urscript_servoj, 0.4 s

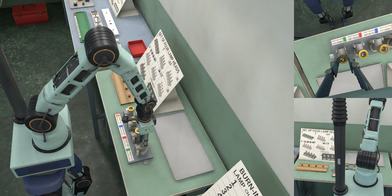R joints 10 34 12 126 -19 21 16, 408 8 95, 0 0 -100, -5 100 0, 33. Torso joints 437. Base. Camera 203 -697 1182, 20 65 -73, 97 -25 4
servoj([0.1660, 0.6014, 0.2129, 2.2026, -0.3350, 0.3708, 0.2768])
rq_move(194)
set_torso([0.437])
set_base([0.000, 0.000, 0.0000])

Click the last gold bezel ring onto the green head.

servoj([0.1542, 0.6301, 0.1990, 2.1954, -0.3436, 0.3511, 0.2846])
rq_move(212)
set_torso([0.436])
